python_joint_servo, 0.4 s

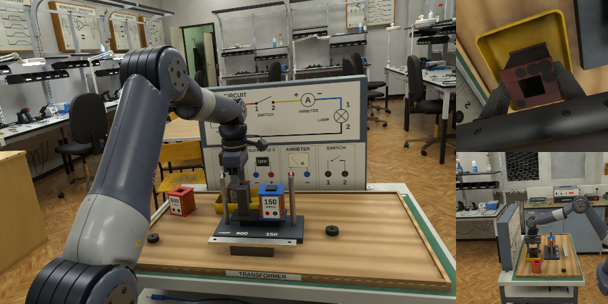R joints 2 45 61 0 73 -99, 615 -16 925, 1 0 -100, -99 -14 -1, 58. Torso joints 440. Camera -216 -352 1294, 88 38 -27, 37 -92 -10
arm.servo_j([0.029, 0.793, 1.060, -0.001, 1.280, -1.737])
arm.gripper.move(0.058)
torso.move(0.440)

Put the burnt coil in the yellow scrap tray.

arm.servo_j([0.030, 0.794, 1.059, -0.001, 1.282, -1.737])
arm.gripper.move(0.073)
